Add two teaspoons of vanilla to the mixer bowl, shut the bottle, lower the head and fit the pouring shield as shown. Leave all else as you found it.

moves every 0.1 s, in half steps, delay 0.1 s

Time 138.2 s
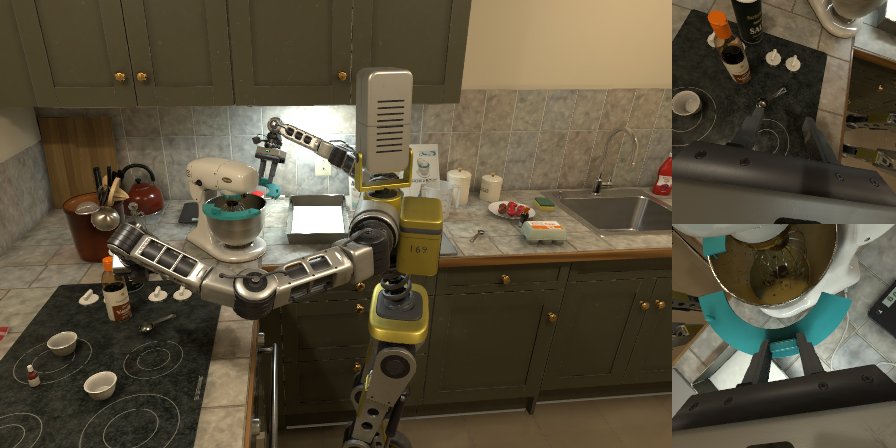C525 R431659679479590461413501548035e505630671 L386659503489578562599500517055e459637453

R492504485
R497502495
R500500498
hold
R500500498
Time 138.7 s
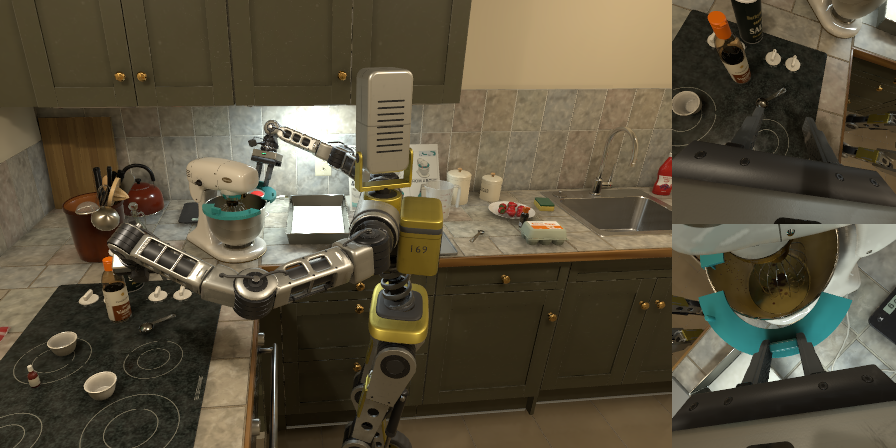C525 R429660675478590461413500549035e505631671 L386659503489578562599500517055e459637453

R496500493
R492500485
R486500477
R482500471
R482500470
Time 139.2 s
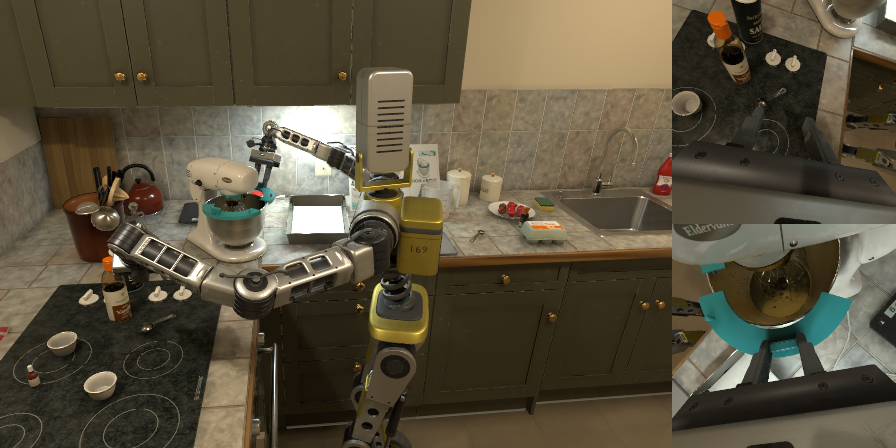C525 R427660672479590461413500549035e504631670 L386659503489578562599500517055e459637453

R484500469
R484502471
R485502475
R492504485
R497508495
